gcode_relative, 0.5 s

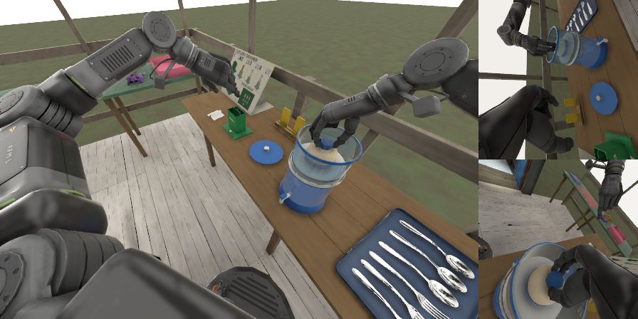R 492 -45 273, 0 -1 -100, -3 100 -1, 27, tips 13 23 125, 25 65 126, 6 66 125, -10 40 59, -21 40 53. L 549 288 332, 61 -3 -80, 4 100 0, 45, tips 15 -6 125, 15 -87 126, 6 -44 74, -10 -41 65, -22 -39 60. Base. Head 24 45. Camera 96 34 576, 60 29 -75, 40 -91 -2

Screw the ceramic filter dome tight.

T1 G91 G1 X0.4 Y-0.6 Z-0.3 A-0.1 B0.0 C-48.5 S12.3
T1 M100 (thumb) 1.5 0.3 0.1
T1 M100 (ring) -1.0 0.8 -1.4
T1 M100 (little) -0.3 0.9 -1.7
T2 G91 G1 X-0.2 Y-0.4 Z0.2
